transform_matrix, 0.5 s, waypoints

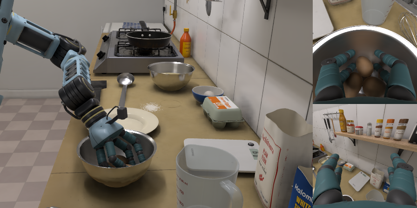R 516 -161 513, 83 55 -11, 56 -83 5, 112, tips 19 -66 131, 19 66 131, -19 66 131, -19 -66 131. L 480 -51 44, 57 -41 -71, -56 -83 2, 42, tips 19 29 131, 19 -29 131, -19 -29 131, -19 29 131. Camera 470 -724 474, 10 92 -37, 100 -9 3
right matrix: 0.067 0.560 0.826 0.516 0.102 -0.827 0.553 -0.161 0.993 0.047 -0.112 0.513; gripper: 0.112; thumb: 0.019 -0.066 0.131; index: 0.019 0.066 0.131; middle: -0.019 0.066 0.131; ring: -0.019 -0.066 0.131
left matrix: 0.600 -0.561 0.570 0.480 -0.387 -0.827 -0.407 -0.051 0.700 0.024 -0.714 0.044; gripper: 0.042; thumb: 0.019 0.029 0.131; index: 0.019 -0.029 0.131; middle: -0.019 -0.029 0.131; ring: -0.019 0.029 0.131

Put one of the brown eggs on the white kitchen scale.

right matrix: 0.066 0.561 0.825 0.516 0.102 -0.827 0.553 -0.162 0.993 0.047 -0.112 0.512
left matrix: 0.600 -0.561 0.570 0.480 -0.387 -0.827 -0.407 -0.051 0.700 0.024 -0.714 0.043; gripper: 0.014; thumb: 0.019 0.016 0.129; index: 0.019 -0.012 0.127; middle: -0.019 -0.012 0.127; ring: -0.019 0.012 0.127
